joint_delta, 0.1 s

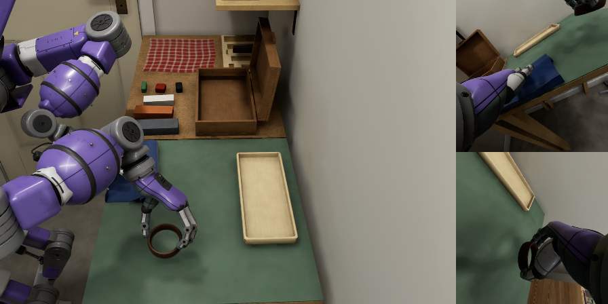R joints 151 43 -111 111 -113 94 -115, 550 -234 920, -14 -43 -89, 98 -18 -7, 65, tips 16 10 124, 21 89 125, 4 91 125, -13 85 122. L joints 142 15 -108 144 57 -100 139, 380 6 845, 13 -3 -99, -98 -13 -12, 29, tips 56 -104 74, 27 -143 97, 4 -154 101, -18 -145 98. Torso joints 282. Base. Camera 649 -789 1634, 4 75 -66, 100 -4 2

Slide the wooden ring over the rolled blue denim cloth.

R485549545442586404462485t501515499i500492501m500494500r500500500 L498504500498502506496497t500500500i500500500m499505506r500500500
